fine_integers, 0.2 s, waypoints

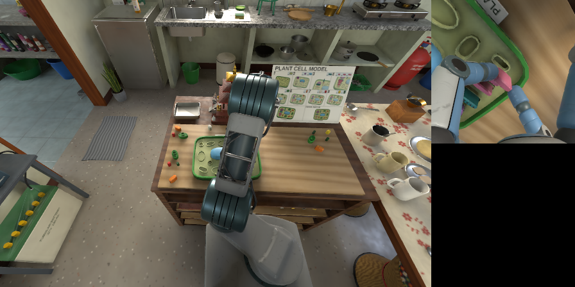R 554 3 90, 0 0 -100, 2 -100 0, 25, tips 0 -21 157, 111 0 148, 0 22 157, -112 0 148. Base. Camera 14 163 742, 60 0 -80, 0 -100 0
55432,323,9004,31376,386,-62,2455,0,-2146,15696,11149,0,14828,0,2209,15703,-11193,0,14764,0,0,0

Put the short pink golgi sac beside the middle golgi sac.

55500,964,7749,31451,86,-64,946,0,-1886,15587,11138,0,14837,0,1800,15541,-11183,0,14773,0,2,1
